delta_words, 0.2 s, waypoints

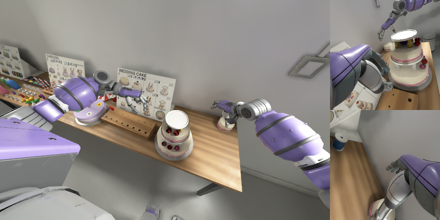R 306 485 392, 13 98 13, -31 -9 95, 96, tips 15 -20 118, 21 111 122, 4 114 121, -13 115 117. L -131 433 392, 29 91 -28, -94 23 -25, 29, tips 15 -25 125, 24 -68 126, 6 -69 125, -10 -41 65. Base. Head 20 48. Camera 635, 0 74 67, 100 0 0

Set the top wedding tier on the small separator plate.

R right 40 down 34 away 12 tipaway 1 ccw 2 tipright 1t500500500i500504497r500499500 L right 0 open 1t500500500r500500500 B500500500
